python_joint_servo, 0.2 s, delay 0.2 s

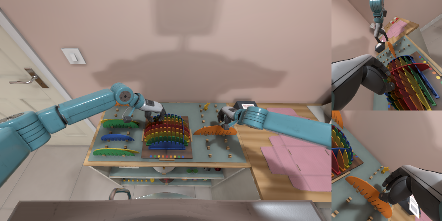R joints 53 58 -85 102 26 -45 67, 470 -287 151, 2 1 -100, 100 6 2, 18, tips 15 30 124, 21 64 126, 4 63 126. L joints 57 30 -75 85 79 -48 -30, 462 47 192, 2 -4 -100, -25 97 -4, 21, tips 15 -28 124, 21 -65 126, 4 -64 125. Torso joints 476. Base. Head 0 52. Camera 100 0 725, 61 0 -79, 0 -100 0
right.servo_j([0.931, 1.012, -1.488, 1.776, 0.449, -0.783, 1.162])
right.gripper.move(0.018)
right.move_thumb(0.015, 0.030, 0.124)
right.move_index(0.021, 0.064, 0.126)
right.move_middle(0.004, 0.063, 0.126)
left.servo_j([0.995, 0.518, -1.312, 1.492, 1.373, -0.840, -0.523])
left.gripper.move(0.021)
left.move_thumb(0.015, -0.028, 0.124)
left.move_index(0.021, -0.065, 0.126)
left.move_middle(0.004, -0.064, 0.125)
torso.move(0.476)
base.move(0.000, 0.000, 0.000)
head.move(-0.001, 0.908)

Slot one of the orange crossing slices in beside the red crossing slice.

right.servo_j([0.914, 0.971, -1.471, 1.752, 0.425, -0.858, 1.228])
right.move_index(0.021, 0.063, 0.126)
right.move_middle(0.004, 0.062, 0.125)
left.servo_j([0.901, 0.809, -1.234, 1.700, 1.297, -0.737, -0.342])
left.move_thumb(0.015, -0.029, 0.124)
left.move_index(0.022, -0.065, 0.126)
left.move_middle(0.004, -0.065, 0.125)
head.move(-0.003, 0.907)
